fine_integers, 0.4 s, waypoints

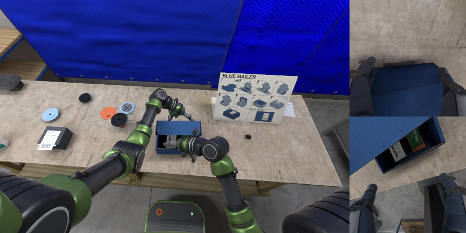R 370 -9 1078, 16 23 -96, -32 -91 -27, 126, tips 0 -75 145, 12 74 147, -12 74 147. L 597 -9 958, -8 -24 -97, -2 -97 24, 126, tips 0 75 145, 12 -74 146, -12 -74 147. Base. Head 3 57. Camera 103 3 1792, 54 3 -84, 5 -100 0
36973,-865,107841,-28398,4981,-1689,12610,0,-7510,14549,1152,7380,14683,-1151,7409,14651,59684,-901,95832,28968,-420,-1088,12610,0,7496,14537,1152,-7380,14636,-1152,-7421,14666,0,0,0,499,9998

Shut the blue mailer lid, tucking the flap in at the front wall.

43100,-1234,112034,-25961,10321,1231,12610,0,-7560,14528,1151,7361,14710,-1151,7401,14658,58909,-1741,95880,28967,-767,-1157,12610,0,7402,14539,1151,-7418,14621,-1152,-7356,14664,1,-13,-1,504,9998
